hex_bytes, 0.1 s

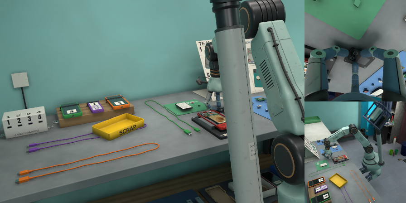R 261 432 1141, 7 100 4, 92 -8 37, 33, tips 0 -26 133, 20 11 132, -21 12 133. Base. Camera 440, -2 32 95, 100 6 0

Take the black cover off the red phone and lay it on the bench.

8018047CB8008008009E28007DC82681D8158257E3815825800800800
